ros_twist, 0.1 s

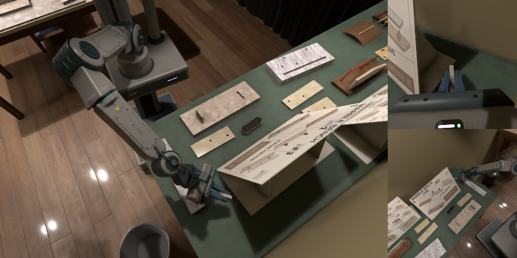R 768 71 73, 57 57 -59, 71 -71 0, 9. Base. Camera 876 -66 789, -45 19 -87, 43 90 -3

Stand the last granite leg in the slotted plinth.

twist: {linear: {x: -0.089, y: -0.020, z: 0.015}, angular: {x: 0.01, y: 0.00, z: -0.76}}
gripper: {position: 0.000}
cmd_vel: {linear: {x: 0.000, y: 0.000}, angular: {z: 0.00}}
